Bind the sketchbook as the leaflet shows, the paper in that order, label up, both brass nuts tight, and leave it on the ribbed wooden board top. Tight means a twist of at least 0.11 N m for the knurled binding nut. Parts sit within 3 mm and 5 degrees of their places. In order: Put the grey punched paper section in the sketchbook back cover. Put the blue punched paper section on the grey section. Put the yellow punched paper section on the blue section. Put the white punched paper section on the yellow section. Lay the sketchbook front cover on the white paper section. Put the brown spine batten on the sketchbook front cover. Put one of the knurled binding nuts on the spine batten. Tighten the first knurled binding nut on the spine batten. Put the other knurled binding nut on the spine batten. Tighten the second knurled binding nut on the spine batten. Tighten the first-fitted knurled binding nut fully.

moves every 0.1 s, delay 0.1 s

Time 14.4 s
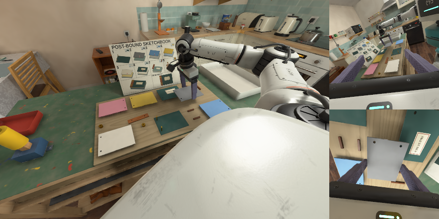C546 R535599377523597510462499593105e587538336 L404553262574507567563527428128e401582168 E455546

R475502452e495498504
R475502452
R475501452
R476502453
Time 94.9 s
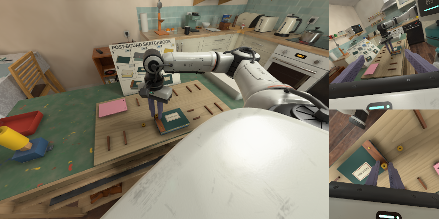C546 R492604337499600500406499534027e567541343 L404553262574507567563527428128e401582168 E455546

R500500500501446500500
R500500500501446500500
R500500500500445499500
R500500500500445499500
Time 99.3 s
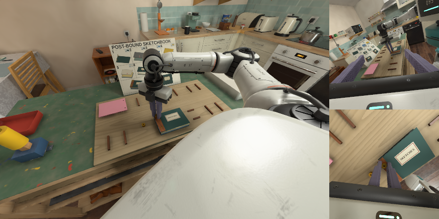C546 R492604337500600500583501444017e567542343 L404553262574507567563527428128e401581168 E455546

R500500500499551500500
R500500500499531500500
R500500500500511500500
hold
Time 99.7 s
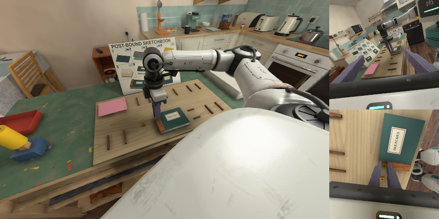C546 R492603337500600500537500407017e567540344 L404552262574507567563527428128e401581168 E455546

hold
R500500500500499500510
hold
R500500500500500500500
hold
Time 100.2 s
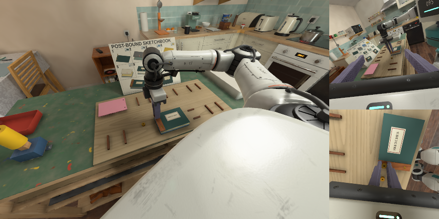C546 R492603337500600500537500407017e567540344 L404552262574507567563527428128e401581168 E455546

R500500500500496500500
R500500500500477500500
R500500500500456500500
R500500500500447500500
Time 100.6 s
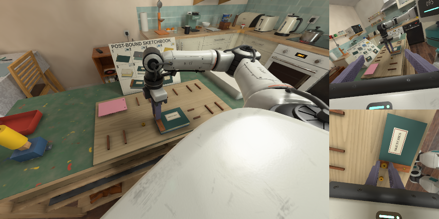C546 R492603337500600500551500414027e567540344 L404552262574507567563527428128e401581168 E455546

R500500500500446500500
R500500500500446500500e501497500
R500500500501445500500
R500500500501445500500
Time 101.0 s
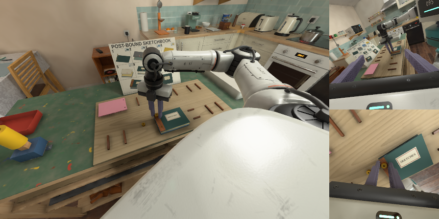C546 R492603337500600500597500478027e567541344 L404552262574507567563527428128e401581168 E455546

R500500500500445500500
R500500500500446500500
R500500500500446500500
R500500500500445500500e501498500
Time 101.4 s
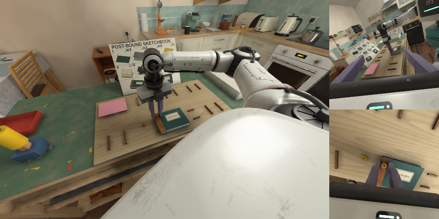C546 R492603337500600500582500557027e567541344 L404553262574507567563527428128e401581168 E455546

R500500500500445500500
R500500500500446500500
R500500500500446500500
R500500500500445500500
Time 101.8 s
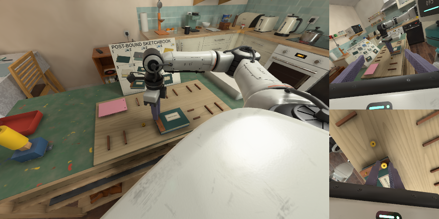C546 R492603337500600500513500599027e567541344 L404553262574507567563527428128e401581168 E455546

R500500500500445500500e500498500
R500500500500445500500
R500500500500446500500
R501500500500446500500
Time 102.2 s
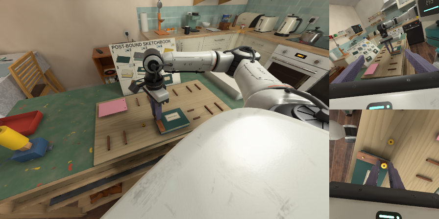C546 R492604337500600500435500576027e567541344 L404553262574507567563527428128e401582168 E455546

R500500500500445500500
R500500500501445500500e501498500
R500500500501445500500
R500500500500446500500
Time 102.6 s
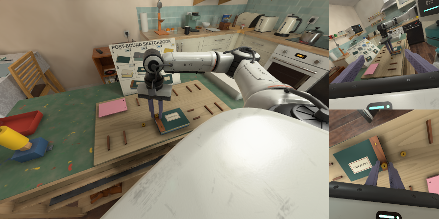C546 R492604337499600500400499503027e567541343 L404553262574507567563527428128e401582168 E455546

R500500500500446499500
R500500500500445500500
R500500500500445500500e501498500
R500500501501446500500
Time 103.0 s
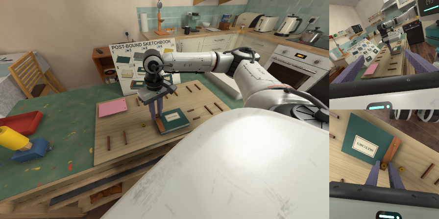C546 R492604337500600500431500428027e567541343 L404553262574507567563527428128e401582168 E455546

R499500500501449500500
R500500500500468500500
R500500500500489500500
hold
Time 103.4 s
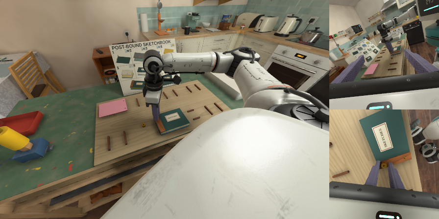C546 R492604337499600500492500400027e567541343 L404554262574507567563527428128e402582168 E455546

R500500500500500500473
hold
hold
hold
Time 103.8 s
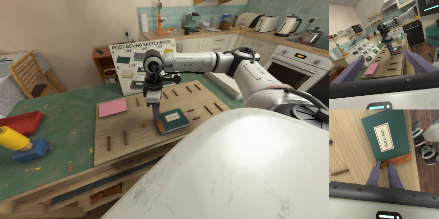C546 R492605337499600500494500400017e567541343 L404554262574507567563527428128e402582168 E455546

R500500500500504500500
R500500500500524500500
R500500500500544500500
R500500500500553500500e500497501
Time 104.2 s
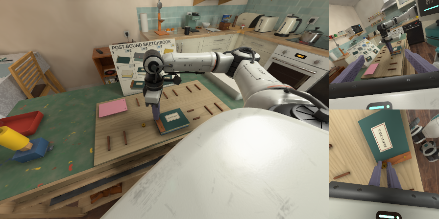C546 R492605337499600500478500402017e567542343 L404554262574507567563527428128e402582168 E455546

R500500500500554500500
R500500500500555500500
R500500500499555500500
R500500500499554500500
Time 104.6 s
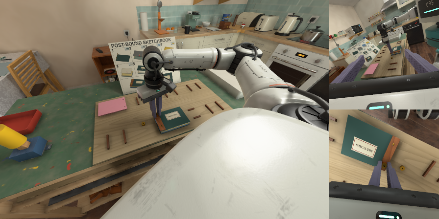C546 R492602337500600500414500449017e567539344 L404551262574507567563527428128e401581168 E455546

R500500500500554500500
R500500500500555500500
R500500500500555500500e500496500
R500500500500555500500
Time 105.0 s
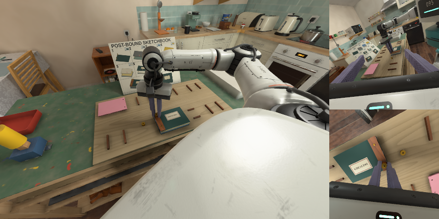C546 R492602337500600500404500529017e567539344 L404551262574507567563527428128e401581168 E455546

R500500500500555500500
R500500500500555500500
R500500500500554501500
R500500500500554501500
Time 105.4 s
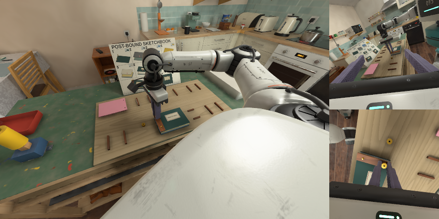C546 R492603337500600500458500591017e566540344 L404553262574507567563527428128e401581168 E455546

R500500500500555500500
R500500500499555500500
R500500500500555500500e501498500
R500500500500555500500
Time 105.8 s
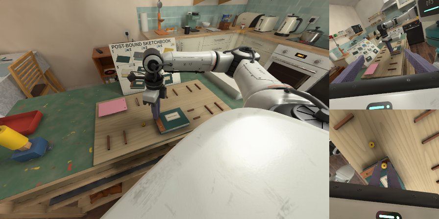C546 R492603337500600500539500592017e567541344 L404553262574507567563527428128e401581168 E455546

R500500500500554500500
R500500500500554500500
R500500500500555500500
R500500500500555500500e501499500
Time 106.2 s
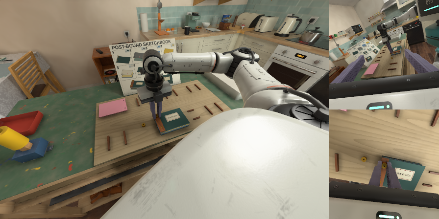C546 R492604337500600500594500534016e567542343 L404554262574507567563527428128e401582168 E455546

R500500500500555500500 Le499502501
R500500500500555500500e501497501
R500500500500554500500 Le499502500
R500500500500554501500
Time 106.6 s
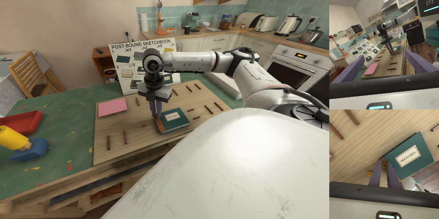C546 R492603337500600500588500453016e566540344 L404552262574507567563527428128e401581168 E455546

R500500500500551501500
R500500500499532500500
hold
R500500500500502500500
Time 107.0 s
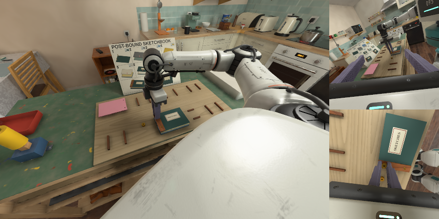C546 R492603337499600500538500408016e567540344 L404552262574507567563527428128e401581168 E455546

hold
hold
R500500500500499500511
hold
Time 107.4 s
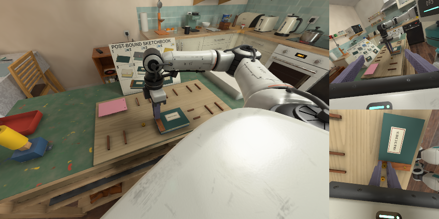C546 R492603337500600500537500407016e567540344 L404552262574507567563527428128e401581168 E455546

hold
hold
hold
hold
R500500500500497500500
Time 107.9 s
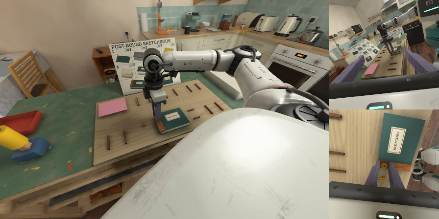C546 R492603337500600500537500407027e567540344 L404552262574507567563527428128e401581168 E455546

R500500500500477500500
R500500500500456500500
R500500500501447500500
R500499500501446500500
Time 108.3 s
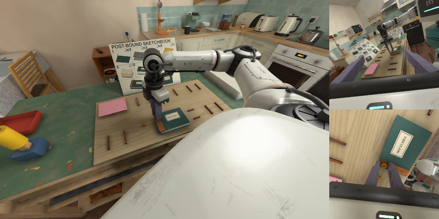C546 R492604337500600500566500425027e567540344 L404552262574507567563527428128e401581168 E455546

R500499500500446500500
R500500500500445500500
R501501500500445500500
R501500499500445500500
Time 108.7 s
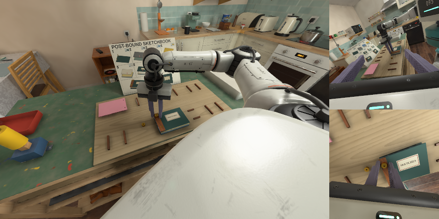C546 R492603337499600500600501499027e567541344 L404552262574507567563527428128e401581168 E455546

R500500500501446500500e500498500
R499500500501446500500
R500500500500445500500
R500500500500445500500
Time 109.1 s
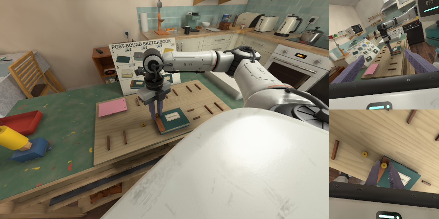C546 R492604337500600500568500573027e567541344 L404553262574507567563527428128e401581168 E455546

R500500500500446500500
R500500500500446500500e500498500
R500500500500445500500
R500500500500445500500
